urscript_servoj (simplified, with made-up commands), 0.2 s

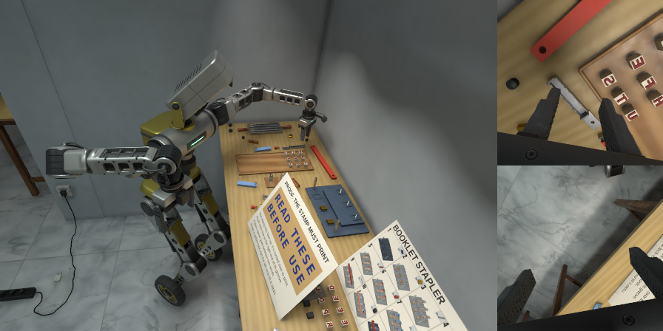R joints 3 123 20 112 129 -96 29, 317 -341 324, 0 0 -100, 0 100 0, 110. L joints 106 90 -108 75 91 -87 158, 347 611 102, 1 0 -100, -13 -99 0, 46. Torso joints 368. Base. Camera 799 -759 1009, -39 67 -63, 85 53 4
right: servoj([0.0461, 2.1524, 0.3489, 1.9548, 2.2601, -1.6699, 0.5113])
right: rq_move(0)
left: servoj([1.8480, 1.5649, -1.8883, 1.3116, 1.5874, -1.5259, 2.7579])
left: rq_move(148)
set_torso([0.368])
set_base([0.000, 0.000, 0.0000])

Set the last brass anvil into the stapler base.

left: servoj([1.8271, 1.6668, -1.8655, 1.2674, 1.5579, -1.5304, 2.6949])
set_base([0.000, 0.000, 0.0003])
